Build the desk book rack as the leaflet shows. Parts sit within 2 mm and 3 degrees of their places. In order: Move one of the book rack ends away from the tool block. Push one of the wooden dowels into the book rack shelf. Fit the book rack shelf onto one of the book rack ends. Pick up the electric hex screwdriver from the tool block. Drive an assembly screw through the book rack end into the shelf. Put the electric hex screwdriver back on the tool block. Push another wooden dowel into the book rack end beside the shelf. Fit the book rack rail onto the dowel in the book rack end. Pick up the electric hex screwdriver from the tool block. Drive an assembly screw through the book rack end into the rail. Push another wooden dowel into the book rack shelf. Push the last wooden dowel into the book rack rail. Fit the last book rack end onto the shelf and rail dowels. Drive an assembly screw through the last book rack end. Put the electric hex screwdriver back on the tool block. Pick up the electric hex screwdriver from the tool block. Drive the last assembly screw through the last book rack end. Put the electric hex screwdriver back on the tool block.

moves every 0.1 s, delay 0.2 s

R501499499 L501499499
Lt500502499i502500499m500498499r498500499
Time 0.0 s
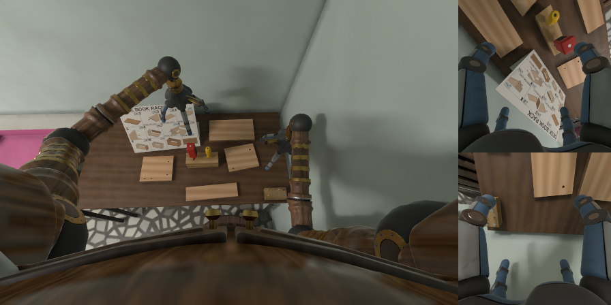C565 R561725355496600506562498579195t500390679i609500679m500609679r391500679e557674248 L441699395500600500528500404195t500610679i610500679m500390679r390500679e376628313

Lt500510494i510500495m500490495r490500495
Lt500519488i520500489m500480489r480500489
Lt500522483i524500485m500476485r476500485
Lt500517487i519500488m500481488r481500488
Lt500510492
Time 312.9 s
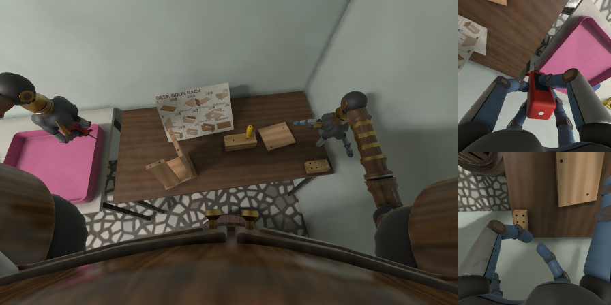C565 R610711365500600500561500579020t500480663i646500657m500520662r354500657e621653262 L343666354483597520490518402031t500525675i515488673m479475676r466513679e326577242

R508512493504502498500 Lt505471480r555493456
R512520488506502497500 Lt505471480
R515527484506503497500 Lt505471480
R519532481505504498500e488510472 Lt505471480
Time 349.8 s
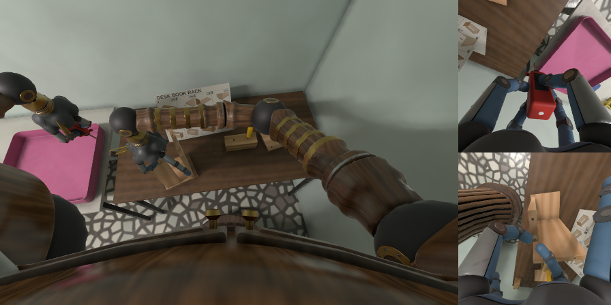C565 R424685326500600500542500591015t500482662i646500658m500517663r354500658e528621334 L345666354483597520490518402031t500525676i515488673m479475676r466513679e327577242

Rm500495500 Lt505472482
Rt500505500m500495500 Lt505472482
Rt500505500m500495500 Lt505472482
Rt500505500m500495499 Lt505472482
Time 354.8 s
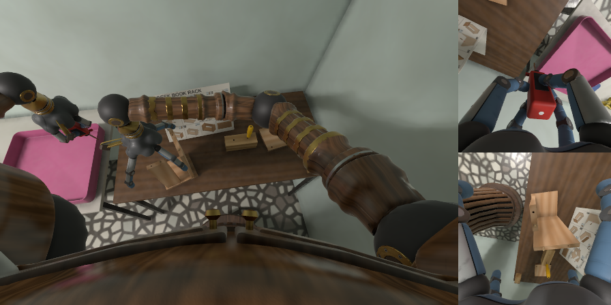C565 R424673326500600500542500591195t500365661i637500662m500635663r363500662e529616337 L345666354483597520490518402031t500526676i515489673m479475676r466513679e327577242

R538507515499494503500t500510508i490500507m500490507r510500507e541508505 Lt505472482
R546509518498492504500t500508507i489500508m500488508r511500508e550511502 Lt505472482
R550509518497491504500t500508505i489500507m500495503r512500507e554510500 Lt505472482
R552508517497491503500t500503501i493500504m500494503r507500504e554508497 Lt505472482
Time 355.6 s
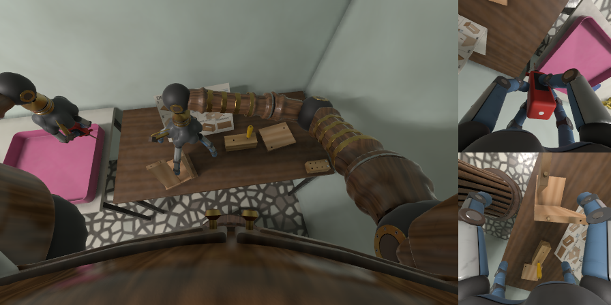C565 R459680340490599494520508598195t500385676i614500676m500614676r386500676e573624336 L344666354483597520490518402031t500526676i515489673m479475676r466513679e326577241

R553508515500490503500t500501500i499500500m500502500r500501500e550499485 Lt505472482
R553508515500491503500m500501500r498500500e548498483 Lt505472482
R553508514501491503500r496500498e546497481 Lt505472482
R553509514501491503500e543496480 Lt505472482
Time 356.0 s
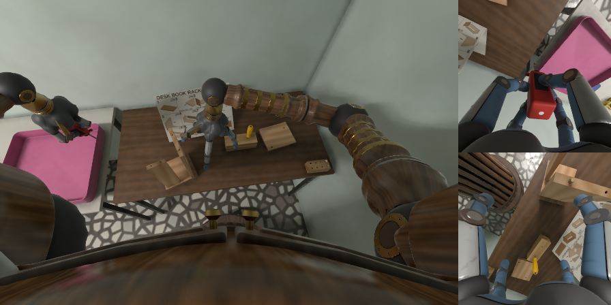C565 R482683347485599492503509600195t500387677i610500678m500612677r389500678e597624329 L344666354483597520490518402031t500526676i515489673m479475676r466513679e326577241

R552510514501490502500i501500500e540494480 Lt505472482m511539474
R551512515502491502500e536493480 Lt505472482
R550513515502491502500e533493480 Lt505472482
R550515515503491501500e529494480 Lt505472481
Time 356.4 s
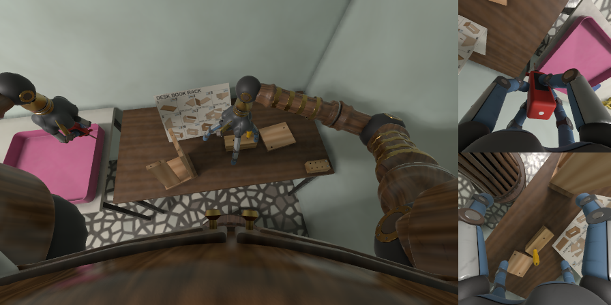C565 R504688354482598491488506599195t500387677i613500677m500613677r387500677e616622319 L344666354483597520490518402031t500526676i515489673m479475676r466513679e326577241

R549517516503492501500e525494481 Lt505472481
R547520517503493500500e521494484 Lt505472482
R545523518503494499500e516495487 Lt505472482
R543526520503494499500e511497490 Lt505472482
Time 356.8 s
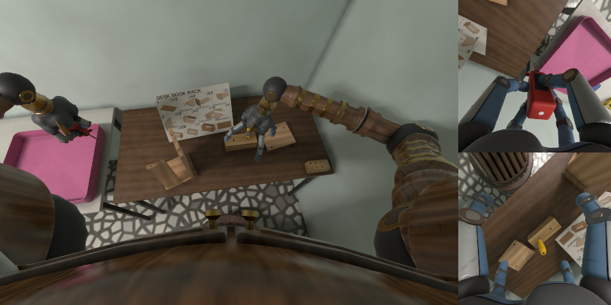C565 R526695362480598493475502597195t500387677i613500677m500613677r387500677e629619309 L344666354483597520490518402031t500525676i515488673m479475676r466513679e326577241

R541528521504495498500e508499492 Lt505472482
R538530521504496497500e503501496 Lt505472482
R536532522503497497500e499503499 Lt505472482
R532534523503498497500e494505503 Lt505472482
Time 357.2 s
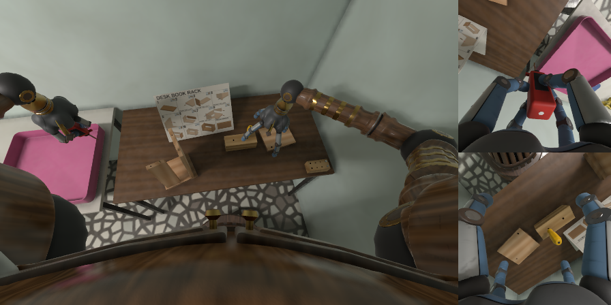C565 R544708372483598496466498594195t500387677i613500677m500613677r386500677e633619305 L344666354483597520490518402031t500525676i515488673m479475676r466513679e326577241

R529536524503499496500e490506506 Lt505472482
R527538525503500495500e485508509 Lt505472482
R525539525503501495500e481509512 Lt505472482
R522540525502502495500e477510515 Lt505472482
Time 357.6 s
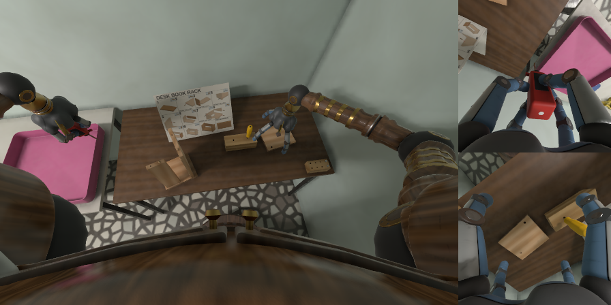C565 R558724383487599499463497593195t500387677i613500677m500613677r386500677e629621307 L343665354483597520490518402031t500525676i515488673m479475676r466513679e326577241

R519541526502503495500e471512518 Lt505472482
R516541526501503495500e465512520 Lt505472482
R514539524500503495500e460511522 Lt505472482
R511531519500503495500 Lt505472482
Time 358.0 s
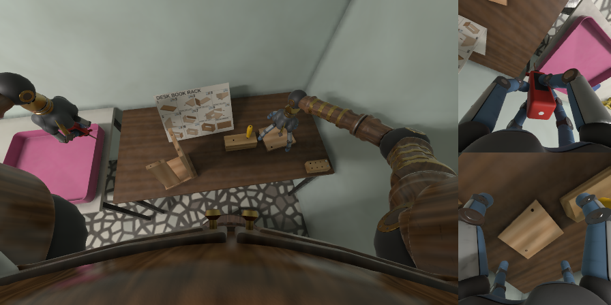C565 R568742395494600500465498594195t500387677i613500677m500613677r386500677e617626314 L343666354483597520490518402031t500525676i515488673m479475676r466513679e326577241

R506520513501503497500 Lt505472482
R503510506 Lt505472482
R501503501501501499500 Lt505472482
Lt505472482
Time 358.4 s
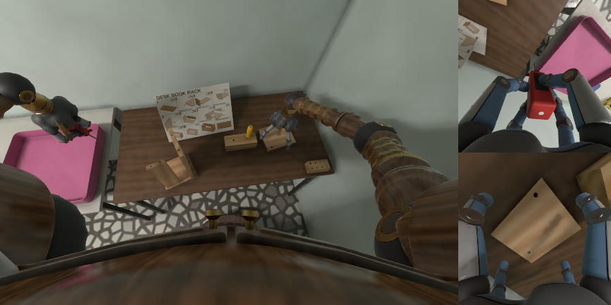C565 R573755402499600499469501595195t500387677i613500677m500613677r386500677e606629319 L344666353483597520490518402031t500525676i515488673m479475676r466513679e326577241

Lt505472482
Lt505472482
Lt505472482
Lt505472482
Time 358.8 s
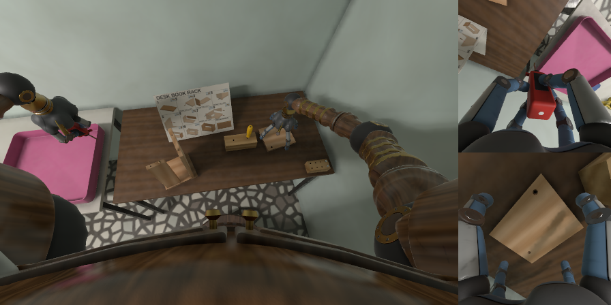C565 R573755403500600499469500595195t500387677i613500677m500613677r386500677e605629320 L344666354483597520490518402031t500525676i515488673m479475676r466513679e326577241

Lt505472482
Lt505472482
Lt505472482
Lt505472482
R501504499 Lt505472482
R500512499 Lt505472482
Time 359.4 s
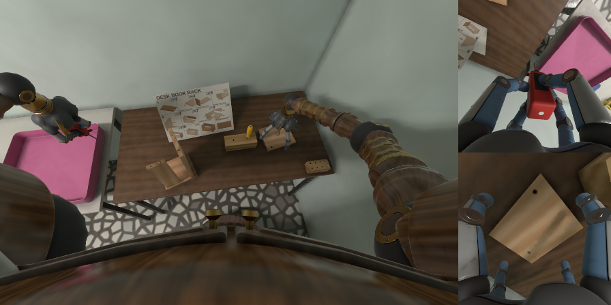C565 R573755403500600500469500595195t500387677i613500677m500613677r386500677e605629320 L344666354483597520490518402031t500525676i515488673m479475676r466513679e326577241

R500517499501500500500 Lt505472482
R500517499 Lt505472482
R501515499 Lt505472482
R500514498 Lt505472482
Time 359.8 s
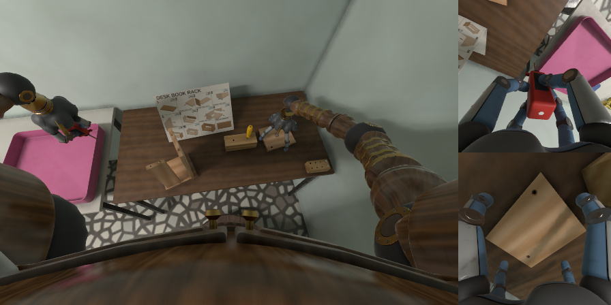C565 R572761403500600500469500595195t500387677i613500677m500613677r386500677e600633320 L344666354483597520490518402031t500525676i515488673m479475676r466513679e326577241

R501508498 Lt505472482
R501502499 Lt505472482
Lt505472482
Rt500503502i499500501m500499501 Lt505472482
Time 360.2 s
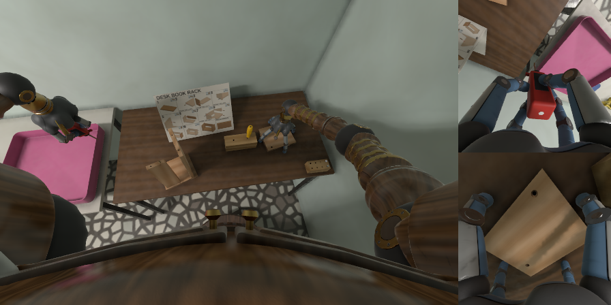C565 R572766403500600500469500595195t500387677i613500677m500613677r386500677e596634321 L344666354483597520490518402031t500525676i515488673m479475676r466513679e326577241

Rt500508502i494500502m500493502r506500502 Lt505472482m511539475
Rt500513502i488500502m500488502r511500503 Lt505472482
Ri488500501m500489501r510500502 Lt505472482
Ri489500500m500489500r510500501 Lt505472482
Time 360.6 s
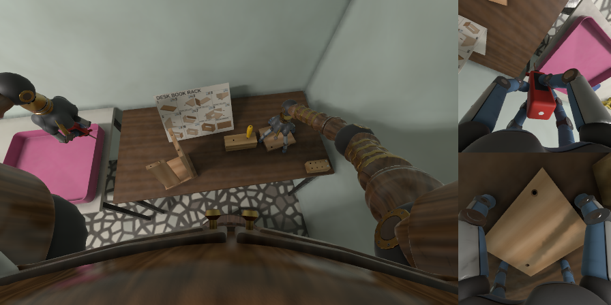C565 R572766403500600500469500595191t500395679i607500679m500606679r392500678e596634321 L344666354483597520490518402031t500525676i515488673m479475676r466513679e326577241

Rt500506500i501500500m500489500r503500500 Lt505472482
Rt500507500m500489500r499500500 Lt505472482
Rt500508500m500488500 Lt505472482
Rt500507500m500488500 Lt505472482
